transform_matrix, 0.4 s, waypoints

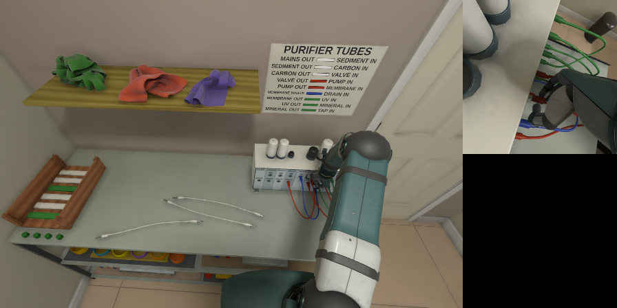R 619 -193 929, 33 51 -79, -25 -76 -60, 10, tips 18 28 107, 18 62 107, 6 43 73. Base. Head 2 48. Camera 19 178 1794, 67 2 -74, 4 -100 0
matrix: 0.910 -0.249 0.331 0.619 -0.395 -0.762 0.513 -0.193 0.125 -0.598 -0.792 0.929; gripper: 0.010; thumb: 0.018 0.028 0.107; index: 0.018 0.062 0.107; middle: 0.006 0.043 0.073
base: 0.000 0.000 0.000
head: 0.036 0.839

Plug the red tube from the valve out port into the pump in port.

matrix: 0.856 -0.209 0.472 0.607 -0.439 -0.777 0.452 -0.196 0.272 -0.594 -0.757 0.929; thumb: 0.018 0.030 0.107; index: 0.017 0.066 0.108; middle: 0.006 0.043 0.074
